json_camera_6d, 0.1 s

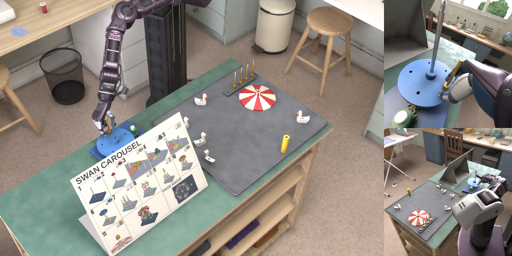R -308 11 1781, 28 84 46, -63 53 -57, 17, tips 13 19 104, 13 60 105, 5 36 59, -9 35 52, -18 33 47. Base. Camera 2197, 0 -68 -74
{"arm": {"position": [-0.308, 0.011, 1.781], "rotation": [0.721, 0.135, -0.680, -0.634, 0.526, -0.568], "gripper": 0.017, "thumb": [0.013, 0.019, 0.104], "index": [0.013, 0.060, 0.105], "middle": [0.005, 0.036, 0.059], "ring": [-0.009, 0.035, 0.052], "little": [-0.018, 0.033, 0.047]}, "base": [0.000, 0.000, 0.000]}

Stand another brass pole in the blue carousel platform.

{"arm": {"position": [-0.308, 0.011, 1.781], "rotation": [0.721, 0.135, -0.679, -0.633, 0.526, -0.568], "gripper": 0.016, "thumb": [0.013, 0.019, 0.105], "index": [0.013, 0.061, 0.105], "middle": [0.005, 0.037, 0.062], "ring": [-0.009, 0.035, 0.053], "little": [-0.018, 0.032, 0.049]}, "base": [0.000, 0.000, 0.000]}
